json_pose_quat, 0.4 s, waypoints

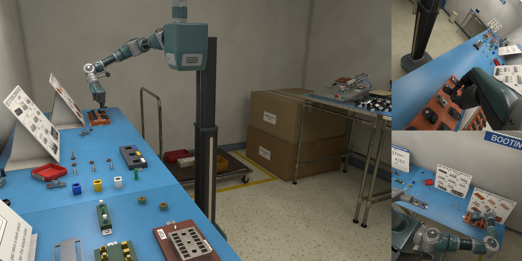R 418 -383 994, 0 0 -100, -26 97 0, 0, tips 15 36 124, 16 58 125, 6 45 63, -10 43 56, -22 42 51. Base. Camera 575 1431 1389, -37 -88 -30, -92 39 1
{"arm": {"position": [0.418, -0.383, 0.994], "rotation": [0.001, 0.129, -0.992, 0.001], "gripper": 0.000, "thumb": [0.015, 0.036, 0.124], "index": [0.016, 0.058, 0.125], "middle": [0.006, 0.045, 0.063], "ring": [-0.010, 0.043, 0.056], "little": [-0.022, 0.042, 0.051]}, "base": [0.000, 0.000, 0.000]}

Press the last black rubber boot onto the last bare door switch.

{"arm": {"position": [0.426, -0.398, 0.988], "rotation": [-0.004, 0.008, -1.000, 0.003], "thumb": [0.016, 0.047, 0.120], "index": [0.018, 0.048, 0.121], "ring": [-0.010, 0.043, 0.055], "little": [-0.021, 0.041, 0.051]}}
